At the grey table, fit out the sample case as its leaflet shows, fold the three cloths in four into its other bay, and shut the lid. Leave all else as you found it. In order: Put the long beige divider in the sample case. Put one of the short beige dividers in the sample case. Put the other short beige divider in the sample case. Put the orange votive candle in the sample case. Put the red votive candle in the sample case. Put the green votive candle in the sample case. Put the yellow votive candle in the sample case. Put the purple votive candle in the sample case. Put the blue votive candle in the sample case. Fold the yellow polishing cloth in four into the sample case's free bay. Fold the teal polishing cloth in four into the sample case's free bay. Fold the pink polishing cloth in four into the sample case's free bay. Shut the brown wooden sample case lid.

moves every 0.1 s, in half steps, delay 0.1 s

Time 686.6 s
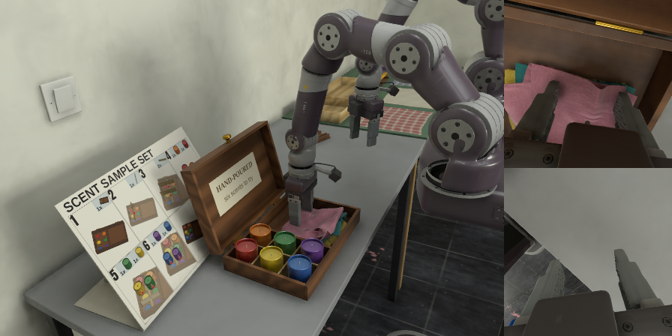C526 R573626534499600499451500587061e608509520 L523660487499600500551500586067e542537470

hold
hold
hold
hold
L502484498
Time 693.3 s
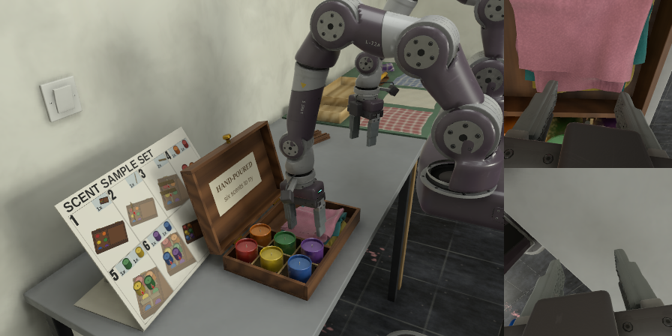C526 R573626534499600499451500587061e608509520 L524649463509599496581490442069e541526454

L489438506502468502495
L486446507501464504500
L486450507501462504497
L487452505501462504500
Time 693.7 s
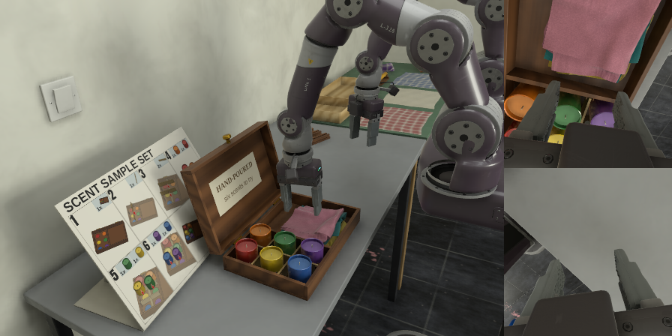C526 R573626534499600499451500587061e608509520 L522638465507600499592493461061e545520451

L485452505503462505497
L486452507501464504500
L486452507501464504497
L484452507501464504500
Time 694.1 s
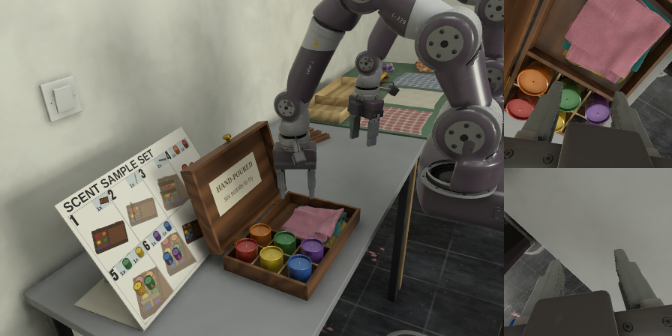C526 R573626534499600499451500587061e608509520 L518628466503600501599497487055e550513447

L487454505501466504500
L491470504500478502500
hold
hold
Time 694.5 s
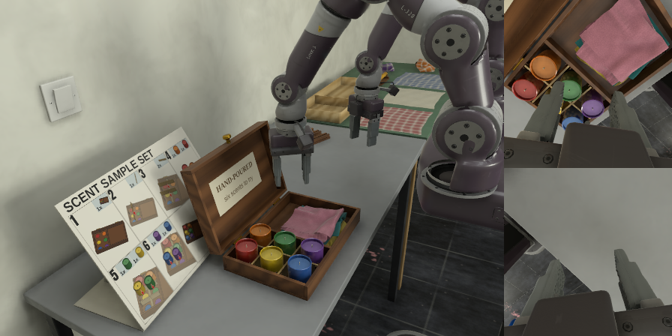C526 R573626534499600499451500587061e608509520 L515621467501600502600499507055e554509445

hold
L490480506504486501497
L479462514507470504496
L472454516507464504500
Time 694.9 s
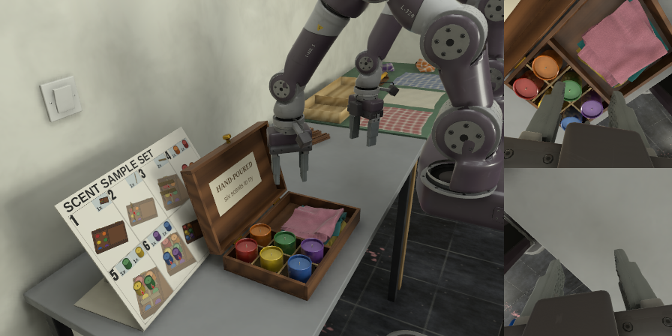C526 R573626534499600499451500587061e608509520 L514619468500600503599500514051e554509445

L472454516508464502500
L470454518510464502500
L470456518510464502497
L470456518509462504500
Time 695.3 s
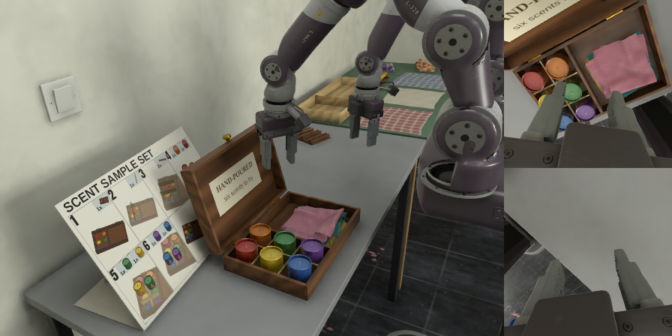C526 R573626534499600499451500587061e608509520 L507609472496600509592500540048e556506443

L468454518509464506500
L468454518509464506500
L470456516507464506497
L465456519507464506500
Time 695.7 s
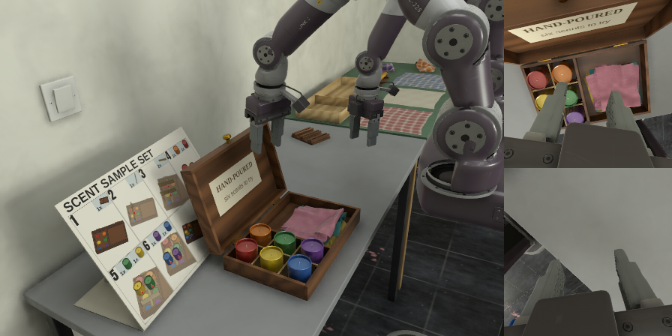C526 R573626534499600499451500587061e608509520 L499599476489598513576500565045e558504442

L460460522507464506500
L449472530507468506500
L439486536505474505500
L441496534503482505500
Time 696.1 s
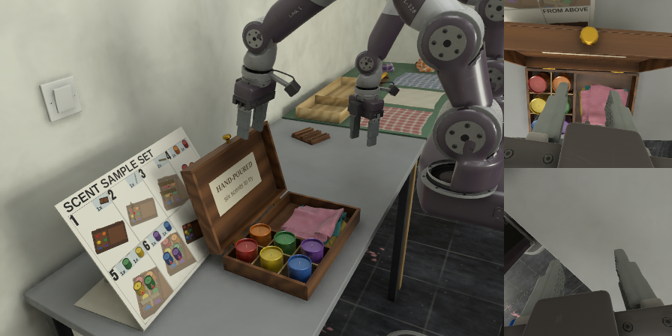C526 R573626534498600499451500587061e608509520 L488593482482597514558499581045e554507445

L451500530501486504500
L462500523501490504500
L474498515501494504500
L488498508502498502500
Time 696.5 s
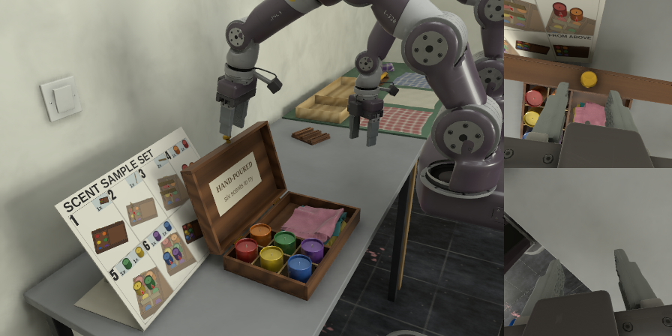C526 R573626534499600499451500587061e608509520 L479593487479597513552500586045e548511449

hold
hold
L502500498
L502502498500500500497
L498512500
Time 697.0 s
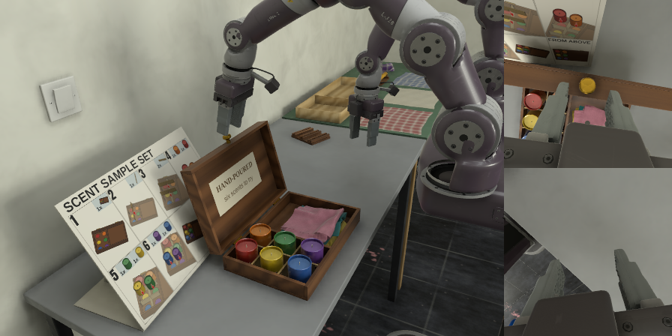C526 R573626534499600499451500587061e608509520 L479594488478597513552500586045e548511449

L496522501
L493526503
L495524503
L498520502
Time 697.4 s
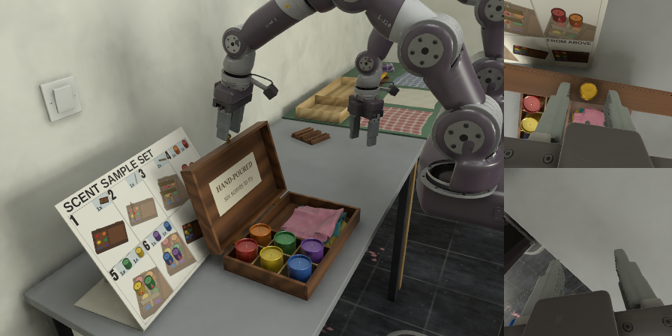C526 R573626534499600499451500587061e608509520 L477598488479597513552500586042e545514450

L498514502500500500497
hold
hold
hold
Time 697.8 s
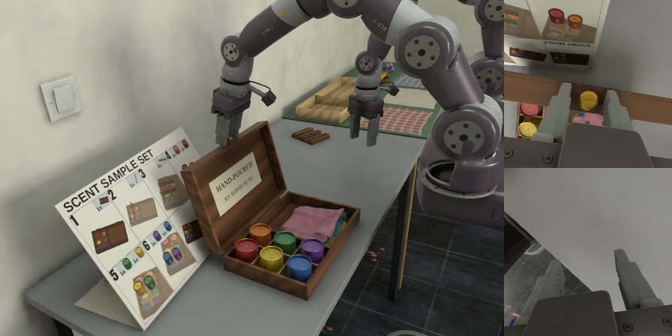C526 R573626534499600499451500587061e608509520 L477601488479597513552500586039e544515451

L502498498500500502493
hold
L502498498500500500493
hold
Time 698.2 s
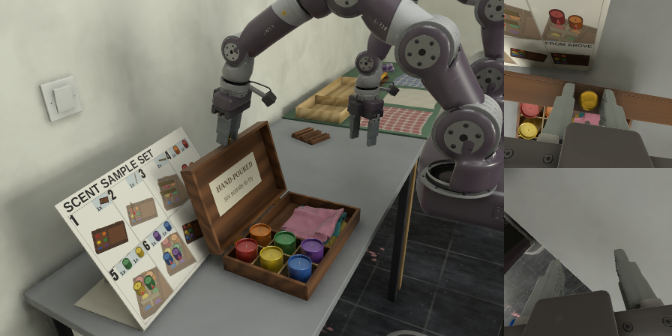C526 R573626534499600499451500587061e608509520 L477601488478597513552500586026e544515451

L502498500500500500493
hold
L502498498500500500493
hold
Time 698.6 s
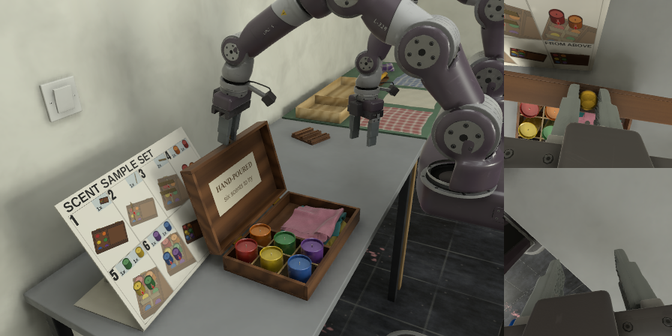C526 R573626534499600499451500587061e608509520 L477601488478597513552500586022e544515451

hold
hold
L509496496
L516494491
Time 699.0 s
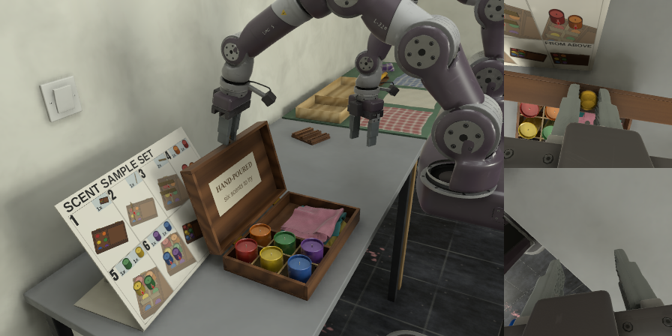C526 R573626534499600499451500587061e608509520 L477601488478597513552500586021e545515451

L524492485498500498500
L530490482
L535490479499500496500
L538490477497500495500
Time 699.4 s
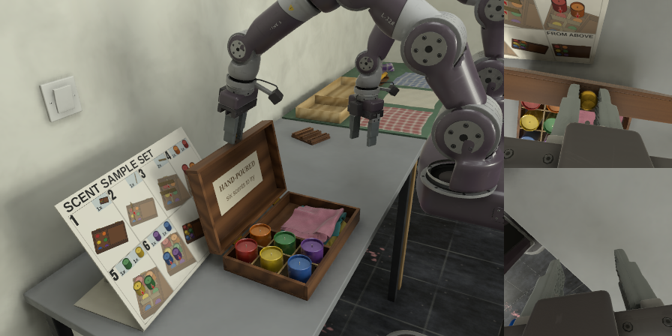C526 R573626534499600499451500587061e608509520 L483599485480597512552500586021e549511448

L540492476497500495500
L542494474497500495500
L543496472
L543498472497500495500
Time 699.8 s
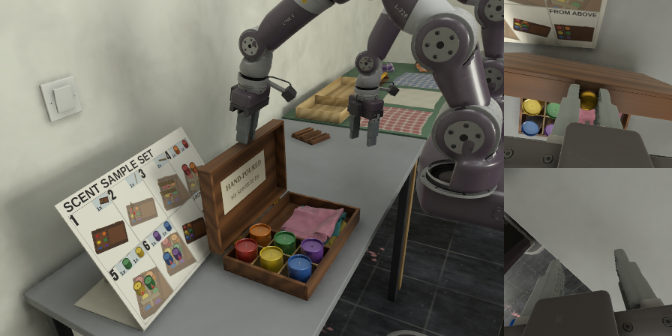C526 R573626534499600499451500587061e608509520 L490598481482598511552500586021e553508446

L543500472497500495500
L540502476497500495500
L526502483
hold
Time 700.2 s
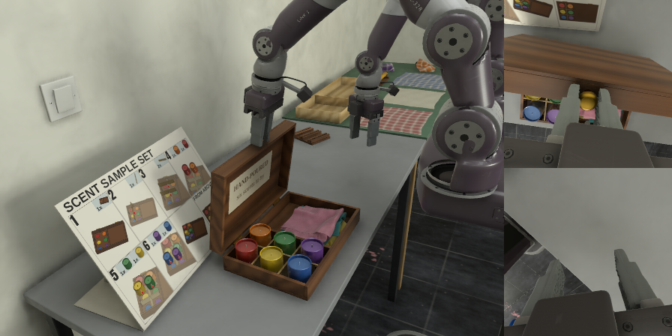C526 R573626534499600499451500587061e608509520 L498598476485598509552500586021e558504443

hold
hold
L514500491
L529504482498500498500
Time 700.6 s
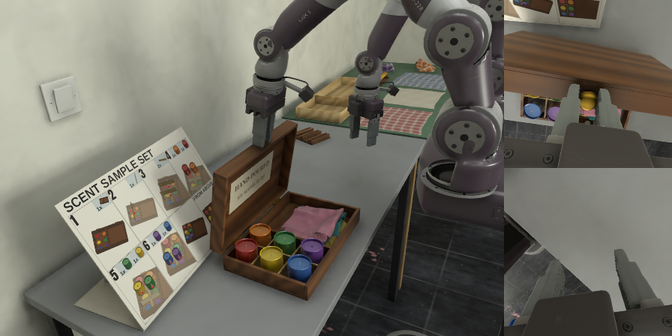C526 R573626534499600499451500587061e608509520 L499598475485598509552500586021e560504442

L543508472497500495500
L548512469497500495500
L552516466497500495500
L555520465495500495500
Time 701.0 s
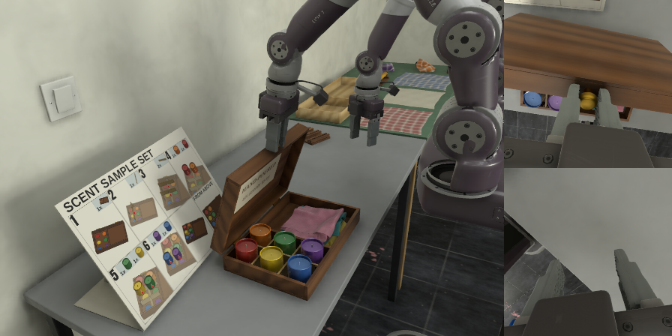C526 R573626534499600499451500587061e608509520 L508600470487599508552500586022e563502440

L555524465495500493500
L552528466495500493500
L550532466
L550536468497500495500
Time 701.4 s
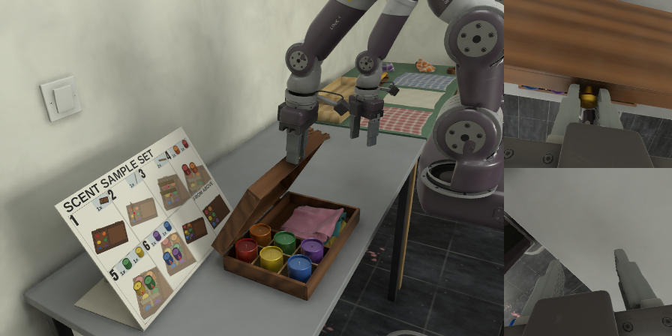C526 R573626534498600499451500587061e608509520 L520606463492599505552500586022e569500437

L546540469495500495500
L543542470495500493500
L541544472497500493500
L539548472497500493500
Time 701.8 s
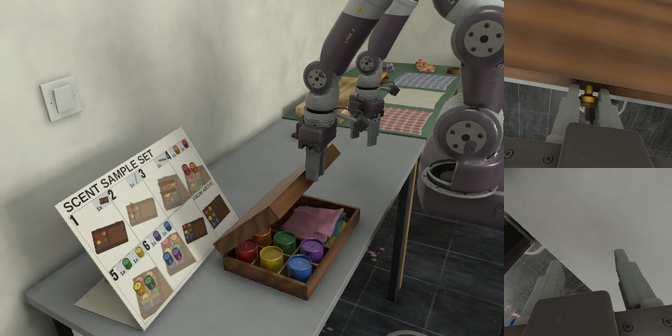C526 R573626534498600499451500587061e608509520 L530615457495600503552500586022e569501436

L534550475495500495500
L532552476495500495500
L527552479497500495500
L525552481497500495500
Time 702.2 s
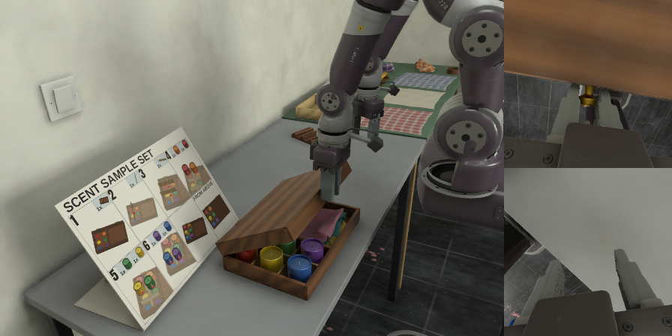C526 R573626534498600499451500587061e608509520 L538627453499600501552500586022e563505439

L520550482495500495500
L518550483495500495500
L516548485497498495500
L511544488497498495500
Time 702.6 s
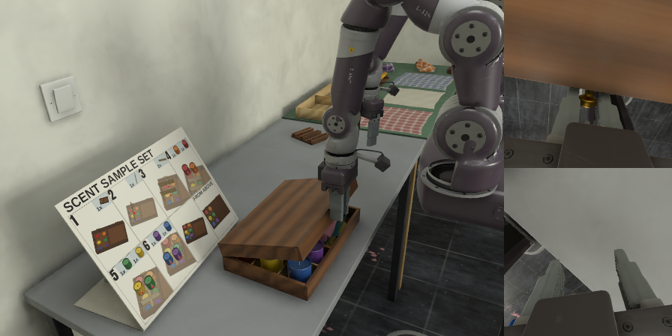C526 R573626535498600499451500587061e608509520 L542636450502600499552500586022e558510442

L508536490
L506528491498500498500
L504516493
hold
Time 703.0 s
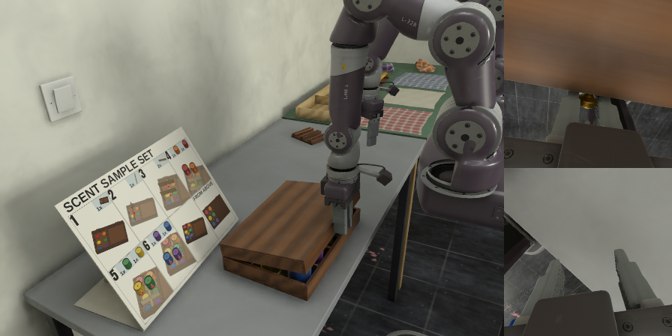C526 R573626534499600499451500587061e608509520 L544644449505600498551500586021e551517445

hold
hold
L501508496498500498500
L503518495497500495500
L503522495495500495500
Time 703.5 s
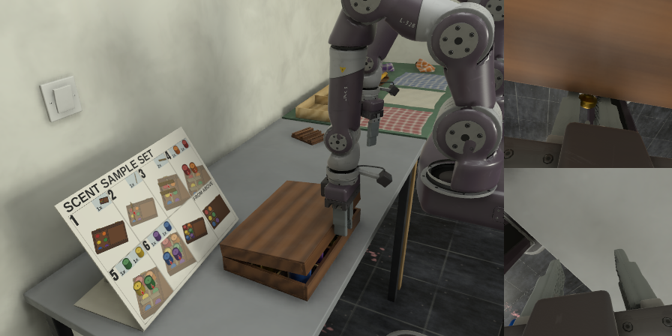C526 R573626534498600499451500587061e608509520 L544645449506600497551499586021e549519446

L503520495495500495500
L501518494497500495500
L501516496497500495500
L501514496
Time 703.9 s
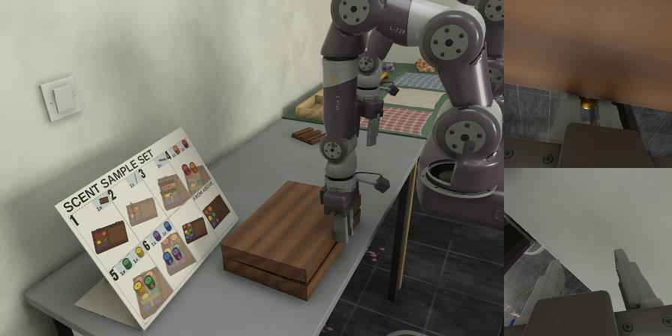C526 R573626534498600499451500587061e608509520 L544650448509599495551500586021e545524448

L501510496498500498500
L500508498
L500508498
hold
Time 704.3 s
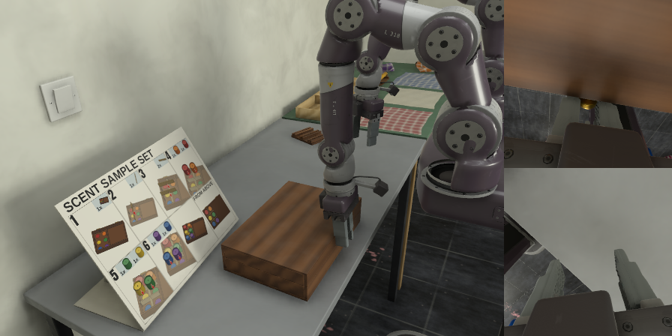C526 R573626534498600499451500587061e608509520 L545651448511599494552500586021e544525449

L500510498
hold
hold
L501504496498500500518
L501498496500500500528
